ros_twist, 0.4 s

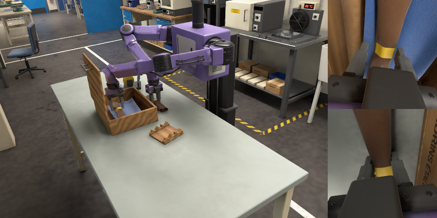R 292 -116 902, 0 0 -100, 100 6 0, 34. L 535 -104 949, 0 0 -100, -100 4 0, 52. Base. Camera 840 1217 1644, -36 -80 -48, -89 45 -8

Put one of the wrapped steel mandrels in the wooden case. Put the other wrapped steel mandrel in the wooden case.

right_twist: {linear: {x: 0.000, y: 0.000, z: 0.000}, angular: {x: 0.00, y: 0.00, z: 0.00}}
right_gripper: {position: 0.001}
left_twist: {linear: {x: -0.002, y: 0.008, z: 0.075}, angular: {x: 0.00, y: 0.00, z: 0.02}}
left_gripper: {position: 0.052}
cmd_vel: {linear: {x: 0.000, y: 0.000}, angular: {z: 0.000}}
